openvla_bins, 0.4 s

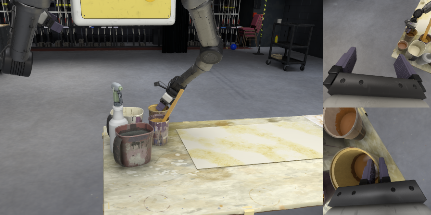R -10 3 1562, -58 74 34, 24 -25 94, 13. L -503 -401 1322, 58 26 77, 52 62 -60, 94. Base. Camera 665, 2 -94 -35

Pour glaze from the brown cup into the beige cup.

129 107 120 128 127 127 4 128 128 128 128 128 128 255 128 128 128
